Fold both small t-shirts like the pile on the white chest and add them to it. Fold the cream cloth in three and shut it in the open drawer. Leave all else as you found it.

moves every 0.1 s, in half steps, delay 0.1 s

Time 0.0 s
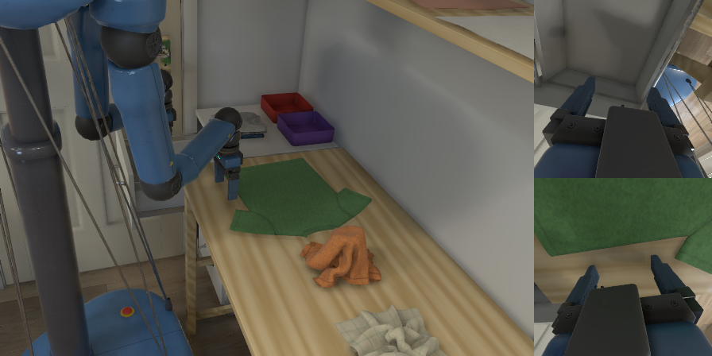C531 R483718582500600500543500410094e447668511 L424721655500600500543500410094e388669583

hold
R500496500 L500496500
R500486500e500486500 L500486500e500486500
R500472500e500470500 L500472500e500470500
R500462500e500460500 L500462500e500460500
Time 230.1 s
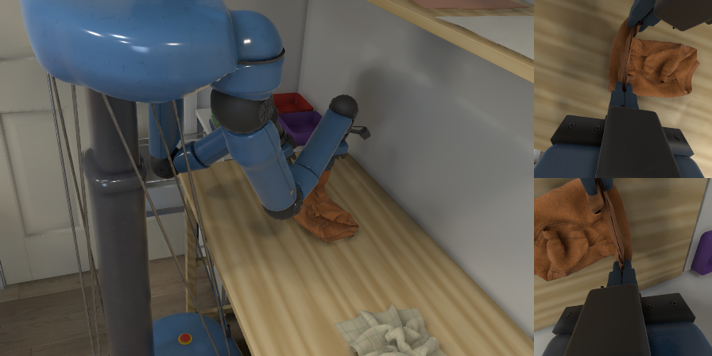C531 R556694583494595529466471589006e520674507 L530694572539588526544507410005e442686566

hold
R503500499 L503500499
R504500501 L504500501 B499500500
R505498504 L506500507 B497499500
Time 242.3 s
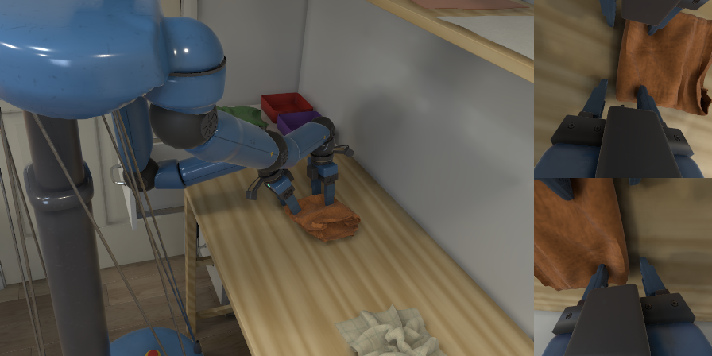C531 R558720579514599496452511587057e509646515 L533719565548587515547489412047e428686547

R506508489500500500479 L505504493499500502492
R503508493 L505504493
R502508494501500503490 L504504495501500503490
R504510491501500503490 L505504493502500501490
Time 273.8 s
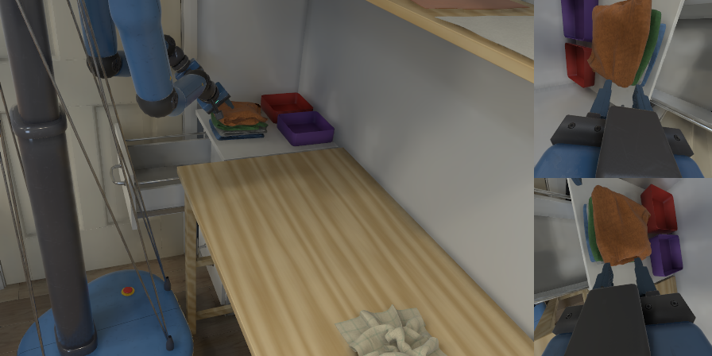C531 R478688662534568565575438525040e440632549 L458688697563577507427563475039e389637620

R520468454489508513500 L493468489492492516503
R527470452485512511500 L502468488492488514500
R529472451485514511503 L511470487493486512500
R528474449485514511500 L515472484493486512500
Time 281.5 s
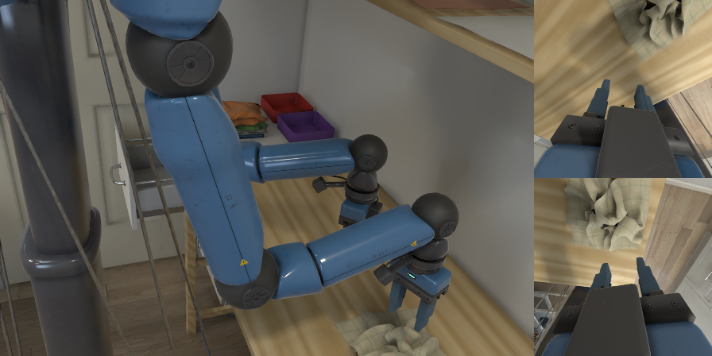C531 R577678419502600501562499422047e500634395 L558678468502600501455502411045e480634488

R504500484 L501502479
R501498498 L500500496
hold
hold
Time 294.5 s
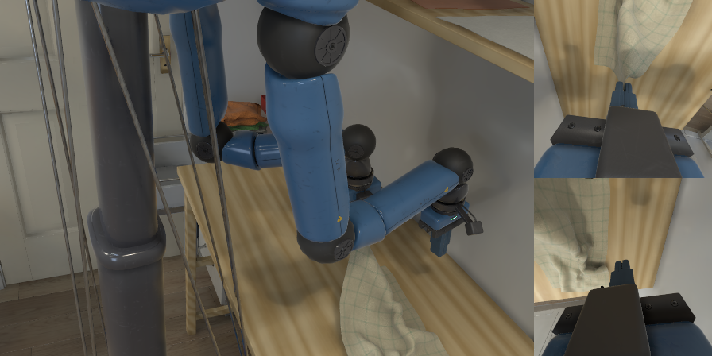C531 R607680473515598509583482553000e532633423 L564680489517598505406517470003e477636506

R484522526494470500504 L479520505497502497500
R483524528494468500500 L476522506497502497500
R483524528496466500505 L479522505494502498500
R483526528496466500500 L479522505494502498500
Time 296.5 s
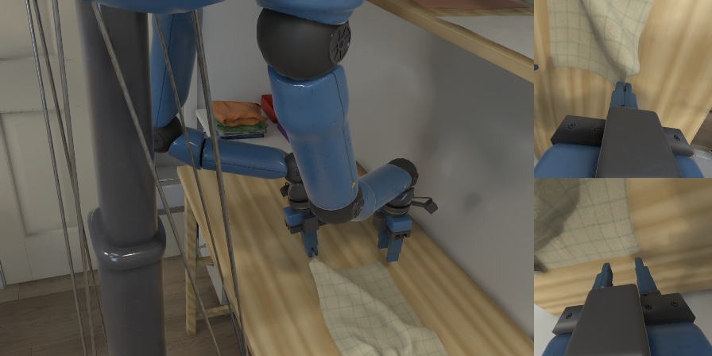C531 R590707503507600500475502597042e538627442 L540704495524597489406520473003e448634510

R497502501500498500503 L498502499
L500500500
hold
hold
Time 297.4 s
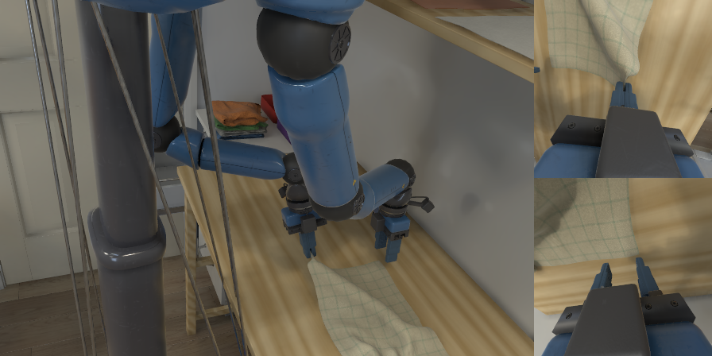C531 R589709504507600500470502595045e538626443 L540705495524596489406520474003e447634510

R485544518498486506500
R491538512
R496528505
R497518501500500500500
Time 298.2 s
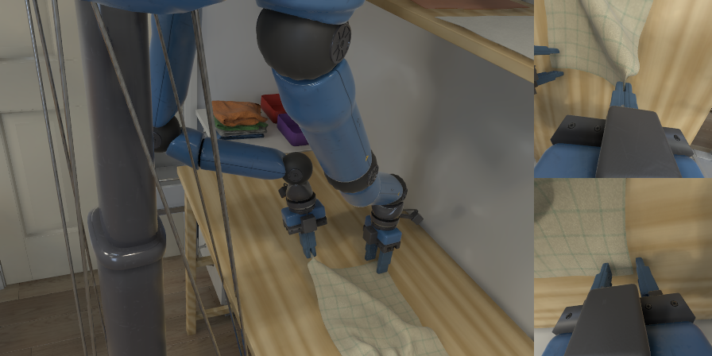C531 R586721507503600499462502592045e545617455 L540705495524596489406520474003e447634510

R502504494500500500489
R503504493
R501504492500500500487
R501504492
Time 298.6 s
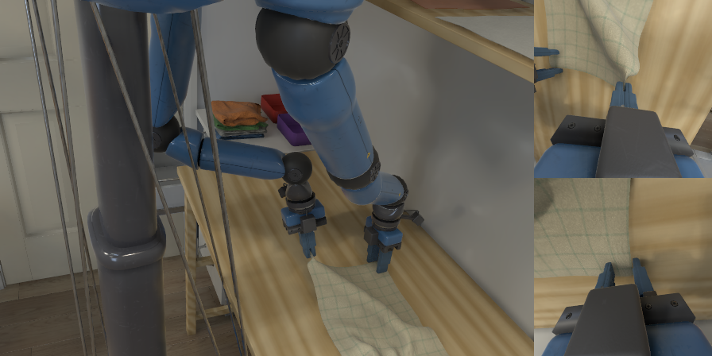C531 R586722507503600499462502592034e546617455 L540705495524596489406520474003e447634510

R501504492500500500493
R501504492
R501504492500500500496
R502504490
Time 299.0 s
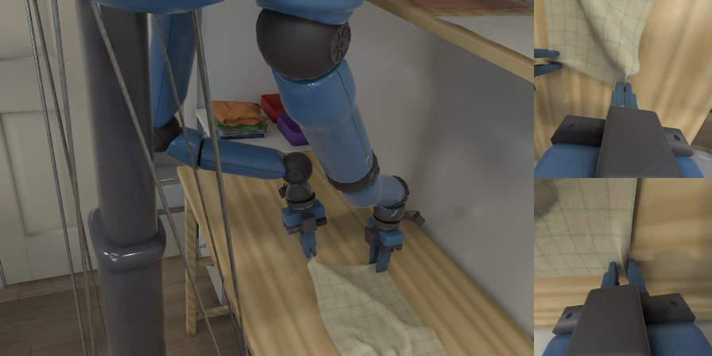C531 R587721506504600499462502592021e545618454 L540705495524596489406520474003e447634510

R502504490500500500494
R502504490
R501506492500500500495
R502506490500500500495
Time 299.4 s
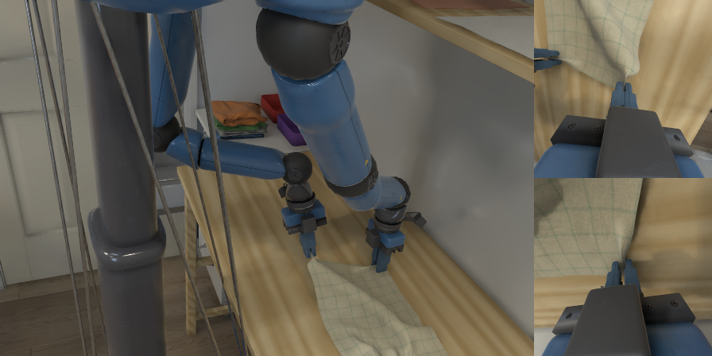C531 R587721504504600499462502592011e545619452 L540705495524596489406520474003e447634510

R503504486
hold
hold
hold
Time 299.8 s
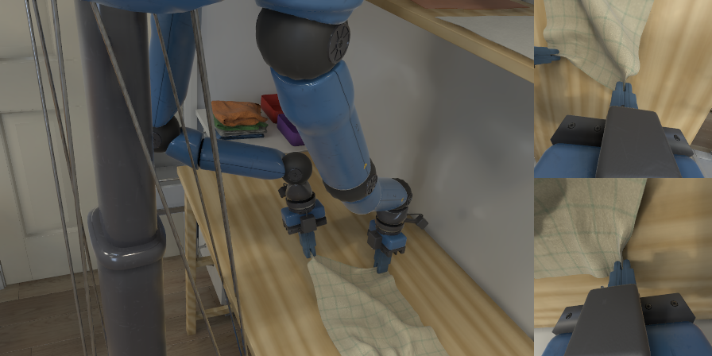C531 R588721503504600499461502592003e544620450 L540705495524596489406520474003e447634510

R502494494502502501500 L500498500501502498500
R505480493502504501500 L502494501503504499500
R507464494504508501500 L501490503506506500500
R508452495506510500500 L503486503509508499500
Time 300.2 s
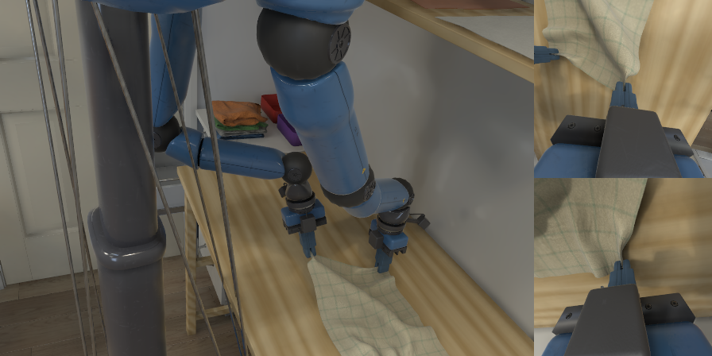C531 R589719502503600500463501593003e543622447 L540704495524596489405521475003e447634510

R512446492507512498500 L504480506510510497500
R512442490507516498500 L505476508510512497500
R514440490508518497500 L507474509510514495500
R514442490508518497500 L509472510511514493500
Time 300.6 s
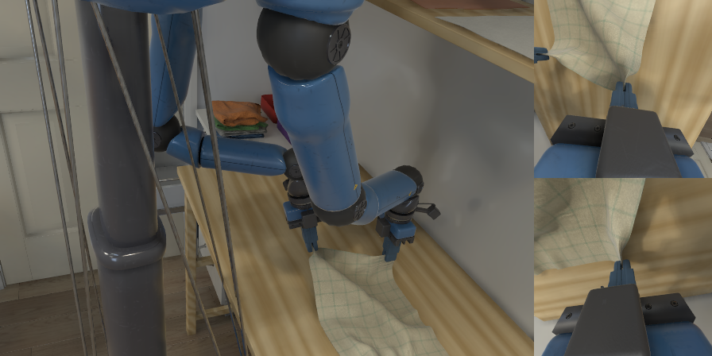C531 R591708501504600505472496596003e538627439 L541700496525597494404524484003e447634511

R513442488510520497500 L510470512511514493500
R513442488510522495500 L512468513511516493500
R516442487510522495500 L513464516511516493500
R515444484510522495500 L513462516509516493500
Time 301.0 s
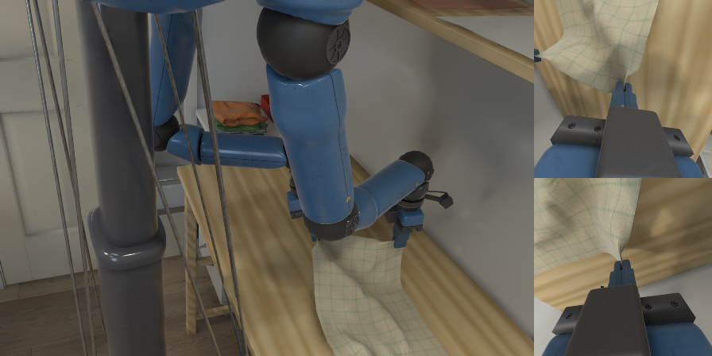C531 R594694498509599511487490599003e534631433 L543693499530595499405530498003e447634511

R515448484511524493500 L516460519510516491500
R515454484511524493500 L519458522512516490500
R513456483513524494500 L521456523512516490500
R512458485514524492500 L523456524512516490500
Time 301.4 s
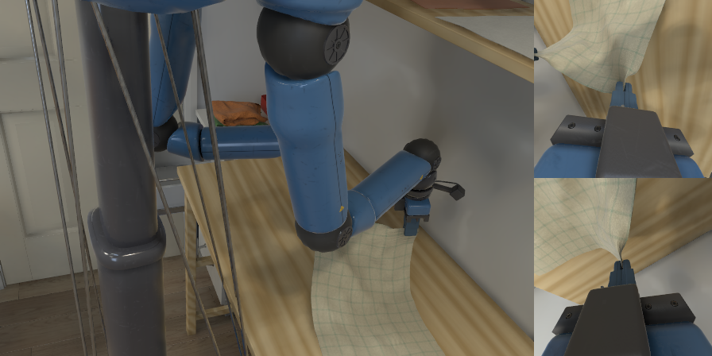C531 R597683494516597518504481598003e531633428 L547685503536593503407535512003e446634510

R514460486514524492500 L525456524512514490500
R514460486515524495500 L525456524514514490500
R512462485515522495500 L525456524514516490500
R511462487515522493500 L526456523514514492500
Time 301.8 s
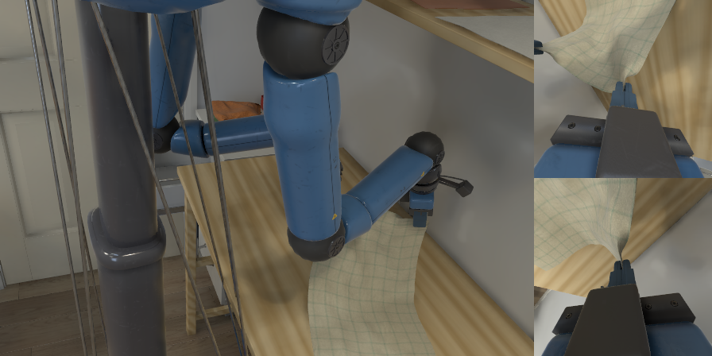C531 R600673491525594525521470593003e528634424 L552675509544590507413540527003e448634509

R511460489515524493500 L526456523514514492500
R510458491515524493500 L527456525514514490500
R510458491515522493500 L529454524517514489500
R507458492515522495500 L529452524517516489500
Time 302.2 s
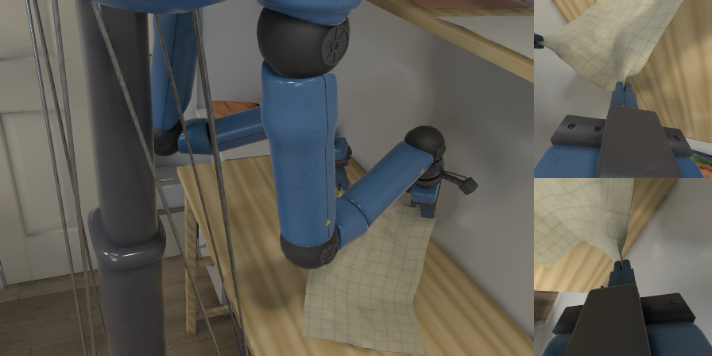C531 R603664489535589530535458583003e525635420 L558665514550586511419542541003e451635508

R508454495515522495500 L529454524516516491500
R508454495515522493500 L532454523518514492500
R508454495515522493500 L534454524521514491500
R506454496517522494500 L535454526521514491500
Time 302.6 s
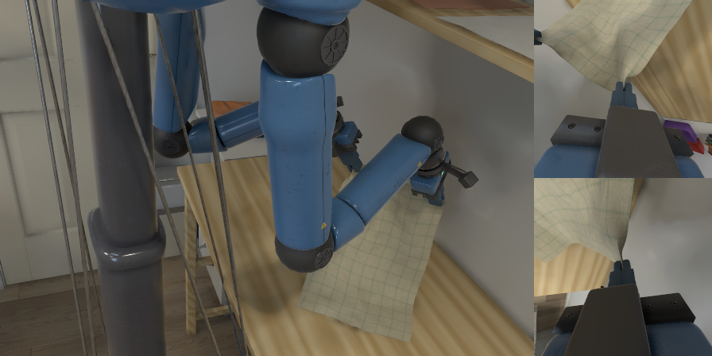C531 R605654487544583534546446571003e523636418 L565654519558580516428541556003e456636507

R506452496517522494500 L535452526521514491500
R506452496517522494500 L536452524523514491500
R507454498517520494500 L536452524522512493500
R506454500517518494500 L538452525522512493500
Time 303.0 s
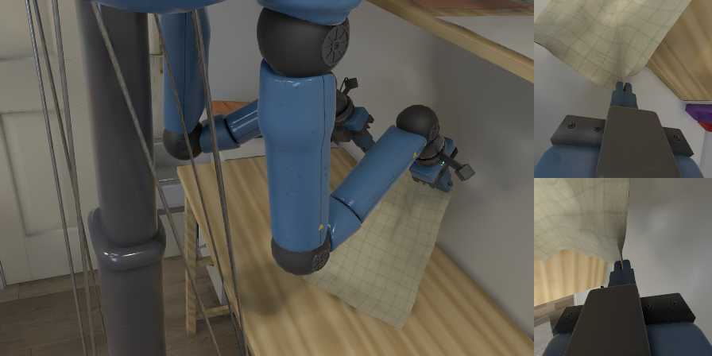C531 R606644486554576536554436554003e521636417 L573644525565573521438535570003e463637507

R506452500517518494500 L538452523521512495500
R508452501517518496500 L538454519521512495500
R508452501517516496500 L536452518519510496500
R507452503515516495500 L535452520519510496500
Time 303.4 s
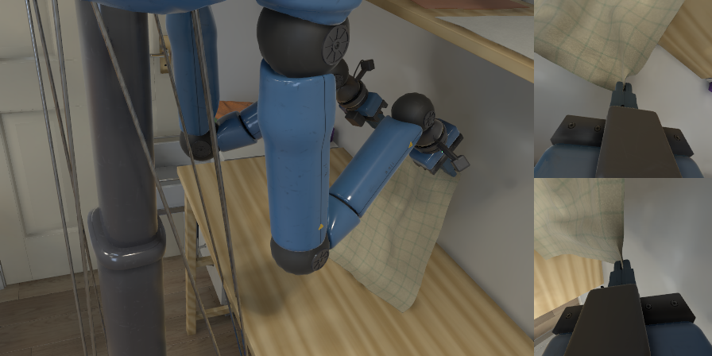C531 R608633486562569537558427537003e522636418 L582633530570566526446525580003e473637508

R509456505512514496500 L534456517518508498500
R509462505510510495500 L529462513515506499500
R507470503506508496500 L524470511511506500500
R506478502503506499500 L516478508507504498500
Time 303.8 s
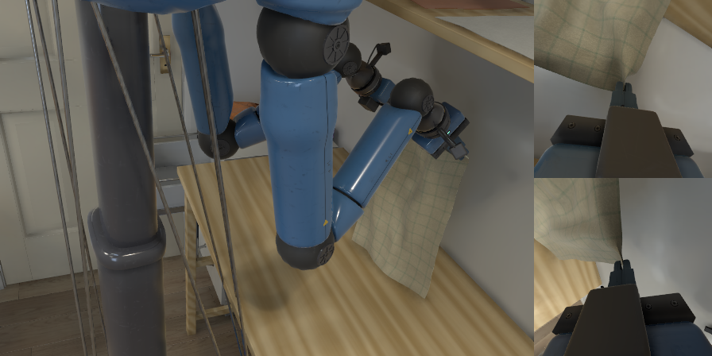C531 R609623487569562537558422523003e524635420 L589624534573561530452515586003e483636509

R502488501 L507488503
hold
hold
hold
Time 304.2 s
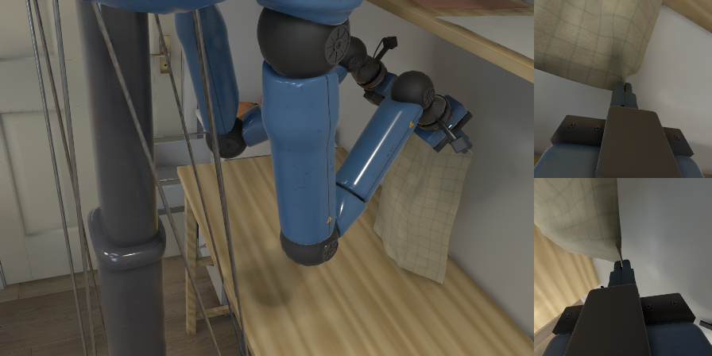C531 R610621487570562536558422521003e525635422 L592621535574560531453513588003e486635510

hold
hold
R500502500
hold
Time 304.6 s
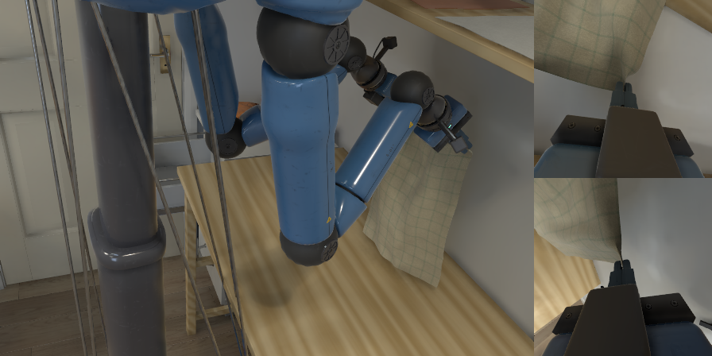C531 R610621487570562536558422521003e525635422 L591621535574560531453513588003e486635510

hold
hold
hold
hold
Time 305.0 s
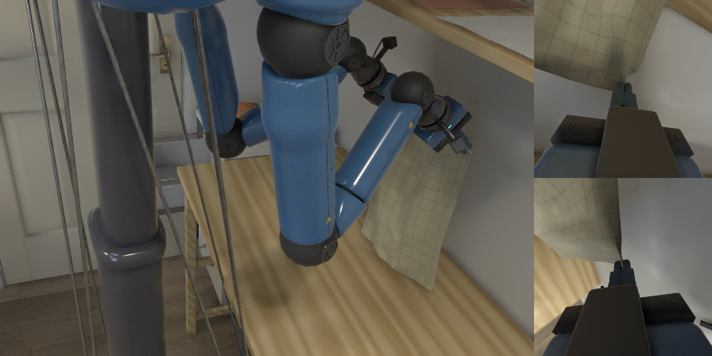C531 R610621487570562536558422521003e525635422 L591621535574560531453513588003e486635510

hold
hold
hold
hold
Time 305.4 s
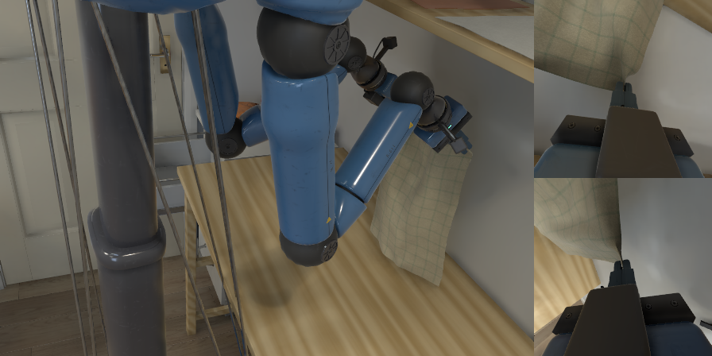C531 R610621487570562536558422521003e525635422 L591621535574560531453513588003e486635510

hold
hold
hold
hold
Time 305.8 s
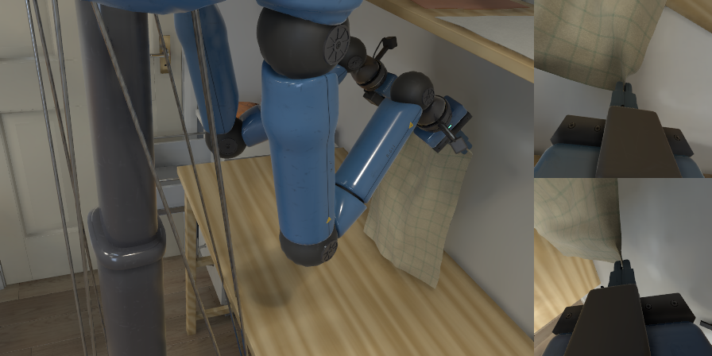C531 R610621487570562536558422521003e525635422 L591621535574560531453513588003e486635510

hold
hold
hold
hold
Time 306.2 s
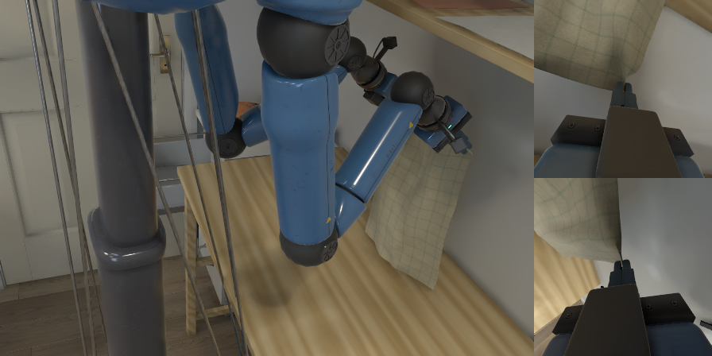C531 R610621487570562536558422521003e525635422 L591621535574560531453513588003e486635510

hold
hold
hold
hold
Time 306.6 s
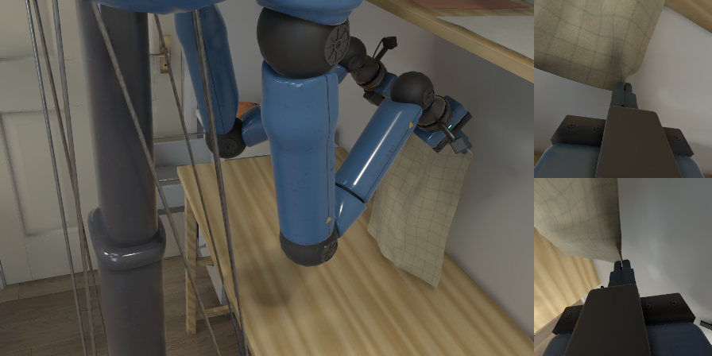C531 R610621487570562536558422521003e525635422 L591621535574560531453513588003e486635510

hold
hold
hold
hold
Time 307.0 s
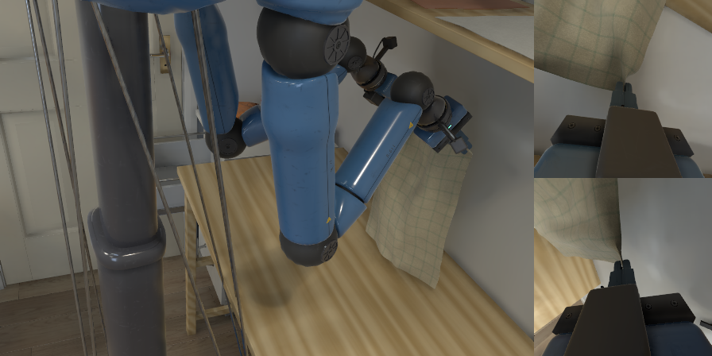C531 R610621487570562536558422521003e525635422 L591621535574560531453513588003e486635510

hold
hold
R498510499 L497510501501500503500
R497522497499500502500 L496524500500500504500
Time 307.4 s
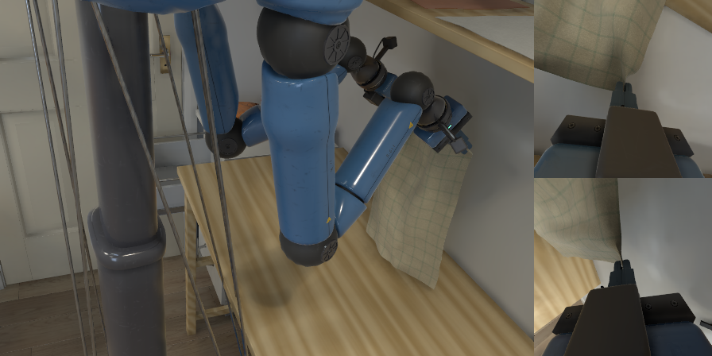C531 R610621487570562536558422521003e525635422 L591621535574560531453513588003e486635510

R494536493498502506500 L489536500500500506500
R488544491499502508500 L484542498499500508500
R479546488498502510500 L477546493496500509500
R470546484496502511500 L469546491494500511500
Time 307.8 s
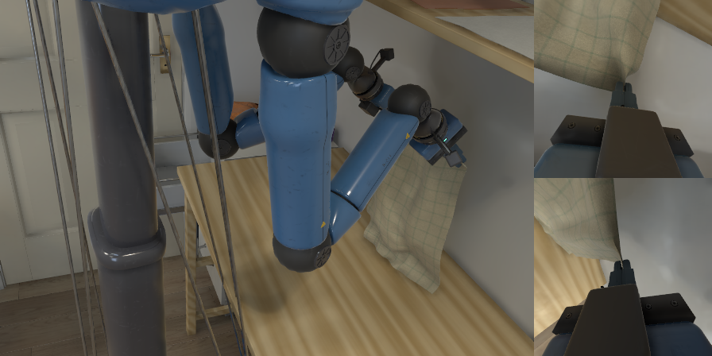C531 R608630486567565535562425521003e522636419 L589629535570564530453510588003e482636509

R461544483496500511500 L462544488494502511500
R460540483496500511500 L459540484496502511500
R460540483495500513500 L457540484496500511500
R460540483495500513500 L459542484494500511500
